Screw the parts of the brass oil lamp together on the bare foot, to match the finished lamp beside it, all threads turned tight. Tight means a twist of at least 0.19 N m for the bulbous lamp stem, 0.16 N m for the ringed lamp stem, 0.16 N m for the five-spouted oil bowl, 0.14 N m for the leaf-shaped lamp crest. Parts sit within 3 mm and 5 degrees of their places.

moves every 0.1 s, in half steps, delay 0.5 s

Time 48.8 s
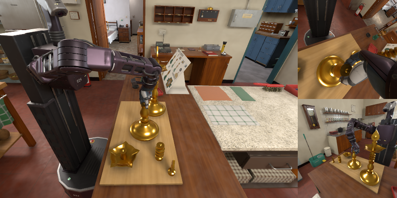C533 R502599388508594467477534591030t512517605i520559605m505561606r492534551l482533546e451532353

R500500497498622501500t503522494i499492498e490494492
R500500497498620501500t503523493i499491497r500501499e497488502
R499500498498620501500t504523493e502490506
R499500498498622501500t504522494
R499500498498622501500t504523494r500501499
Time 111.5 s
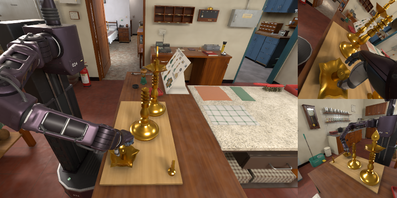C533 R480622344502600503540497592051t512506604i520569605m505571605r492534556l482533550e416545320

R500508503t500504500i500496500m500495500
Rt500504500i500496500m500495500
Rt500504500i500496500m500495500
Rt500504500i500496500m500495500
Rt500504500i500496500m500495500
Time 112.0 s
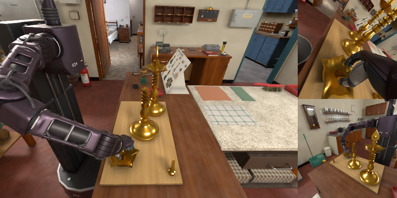C533 R480628344501600503540497592037t512513604i520562605m505563605r492534556l482533550e418548322

Rt500501500i500496500m500499500
Rt501509498i499497499m500496498r500500499l501500499
Rt502519495i498493498m500491496r500500497l501500498
Rt503527491i498489496m499487494
Rt502525491i498488496l501500498
Rt502525491i498486496m499486495r500500498l500500498
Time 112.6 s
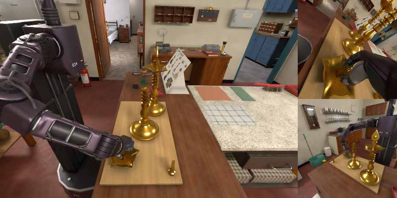C533 R480629344501600503540497592025t513518605i521555605m505556606r492534556l482533550e418549322

Rt502522493i498488497m500488496r500500498
Rt501517495i499491497m501490496r500500498l500500498
Rr500500498
R501496502t501518495r500500498l500501498
R500492503r500500498
R500484503
R500476503t501522493i498490497m499489496r500501498l500501498
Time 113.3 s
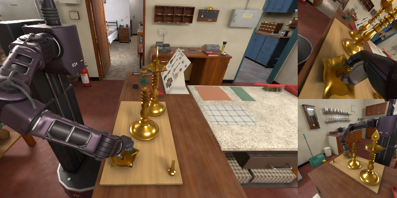C533 R480629344501600503540497592021t513521604i520555605m505555605r492533551l482533546e418549322

R500470503t502524492i498489497m499488495
R498464501t503527490i498488496m499487494
R497466502r499501499
R498472504t503526491
R500480503i497488496r499501500
R500486503
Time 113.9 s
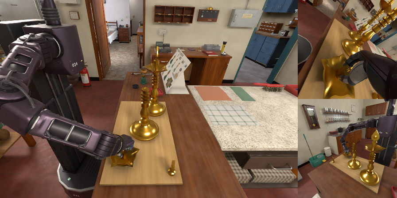C533 R480627344501600503540497592022t512520604i521554605m506555605r492534549l482534544e418548321

Re500492500
hold
hold
hold
hold
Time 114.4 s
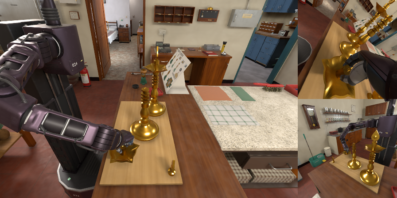C533 R480621344501600503540497592021t512521604i521554605m505555605r491535547l482535543e415545320

R500484503
R500470503
R501450504
R499434506
R501412512
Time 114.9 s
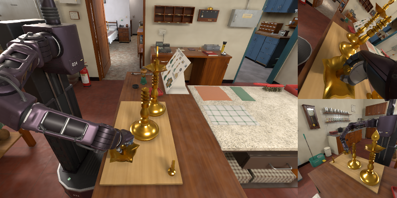C533 R480620344501600503540497592021t513521604i520555605m505555605r491535547l482535543e416544320

R504394517500498500500
R509386523500494500500
R512386528500492500500e502460503
R516388537500490500500
R519392545500490500500
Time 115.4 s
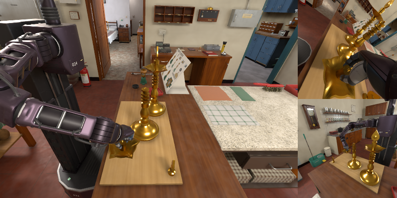C533 R481613344502600503540497592021t513521604i520555605m505555605r491535547l482535543e413542320

R523398554501486502500
R526404562500484500500
R532412570500482500500e556456527
R535420578500480500500
R538430586500478500500
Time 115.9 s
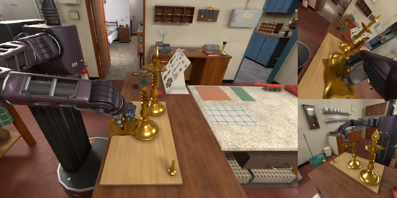C533 R483586349502600503535497594021t513521604i520555605m505555605r491535547l482535543e412533319

R540444592500476500500
R539462587500478500500
R533480579500480500500e560482548
R526496565500482500500e549488542
R518506551500486497500
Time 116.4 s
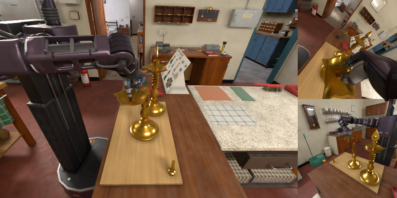C533 R490564364501600503522497598021t513521604i520555605m505555605r491535547l482535543e424523325

R513514532500492497500t501526491r500501499
R505516518
R501512509
R499506506500500500500
R498502504
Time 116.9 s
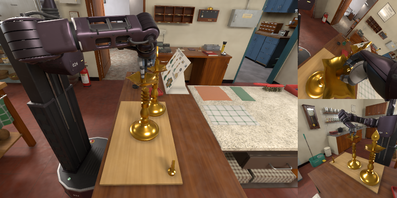C533 R500556384500600503504497600021t513521604i520555605m505555605r491535547l482535543e440518337

hold
hold
hold
hold
hold
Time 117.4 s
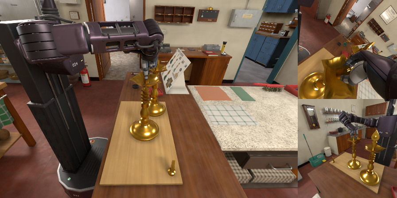C533 R502560388501600503500497600021t512521604i520555605m505555605r491536547l482535543e443520339

R497496502
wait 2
R497496502498502501500
R494498502498504501500
R495500503498504501500t503526491
R495502503500504500500
R498502504
R497504502
R497504502
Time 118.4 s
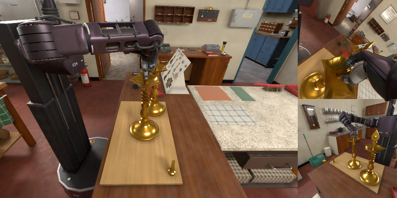C533 R502561388500600502501498600021t512521604i520554605m505555605r491536547l482535543e443520339

R497506502
R498506504
R498504504
R497502502498510501500
R497502502498522501500
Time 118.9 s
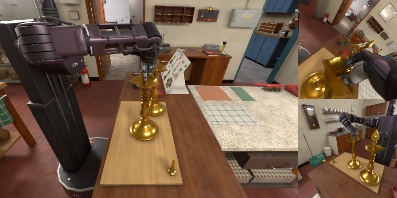C533 R501562388500600502503498600021t512521604i520555605m505555605r491536547l482535543e443520338

R497502502500542500500e472486481
R498502501500560500500
R500502503500572500500t506526491
R500502503500578500500e457462484
R500502503500580500500
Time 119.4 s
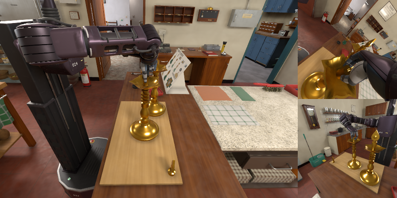C533 R501563388500600502507498600021t511521604i520554605m505555605r491536547l482535543e443521338

R498500501500578500500e470456499
R498500504500576500500e481470501
R500498503499570498500e493488500
R500496503499556498500
R500492503499538498500
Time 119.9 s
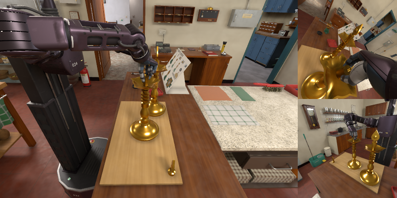C533 R501563388501600502558498582021t511521604i520554605m505555605r491536547l482535543e434515333

R498492504500520500500
R498492504500510500500
hold
hold
hold
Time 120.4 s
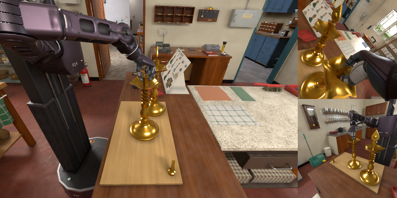C533 R502563388502600501592498538021t511521604i520554605m505555605r491536547l482535543e431508334

R497494502500498500500t503514497i499493498m500493498
R497492502500492500500t500501500i500499500m500499500
R497492502500482497500t500498500i500502500m500502500
R495494503501470494500t500496500i500504500m500504500
R490496502504454492500t500491499i500511500m500510499r500500501l500500501
R483494500510440486500t501480500i500522500m500524499r500498505l501498502
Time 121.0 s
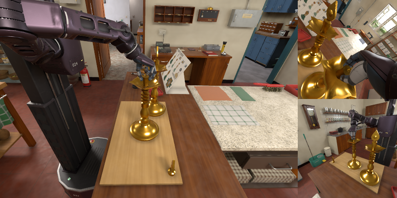C533 R502563388502600501595498532021t511521604i520554605m505555605r491536547l482535543e431507335

R478490496519430479500t501473498i500527499m500530499r500499504l500498504
R473488492526424474500r500498504l500499503
R470488489533428474500t500489498r500499504l500500502
R469488487536436478500i500505499m500502500r500499504l500501503
R474492487535450483500r500501503
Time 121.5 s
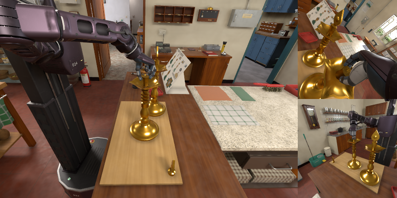C533 R501562389505600504584494554037t512513604i520563606m505563605r491536547l482535543e428513330

R480494489528464488500r500500501l500500501
R489498495517480493500r500500501l501500501
hold
hold
Rl500499501
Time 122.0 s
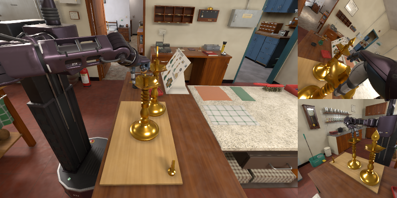C533 R494559387515593534538463585080t512489603i520589604m505590605r491533554l482533548e422532323

hold
hold
hold
hold
hold
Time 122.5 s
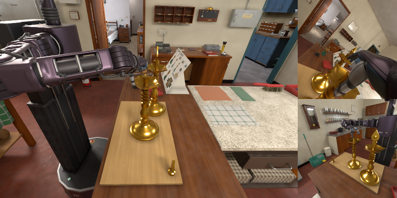C533 R493558386514588545525453584080t512489603i520590604m505589605r492534556l482534549e422535323

R496512505
R492522510
R485520520e493502497
R478508535e493496497
R473500563e501488502
R478498591
R510498615
R552498623t500501501
R603500594
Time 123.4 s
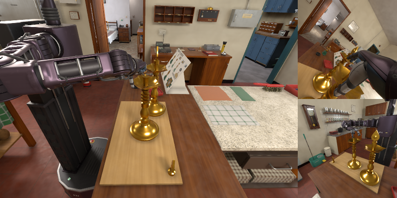C533 R491561387514588545525453585080t512489603i520589604m505589605r492534556l482533550e421535322

R638500550t500502501
R644500479e584542568
R626500422t499501500
R570502370
R509502352t498499499
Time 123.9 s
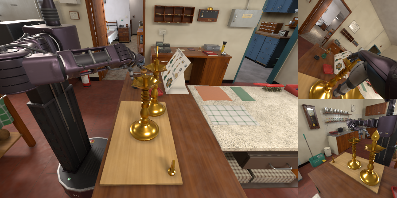C533 R492561409514588545525453585080t513488603i520589604m505589605r492534556l482533550e432532328

R440498362t499497499
R389498397
R357498463
R350498527t501498499
R380500594
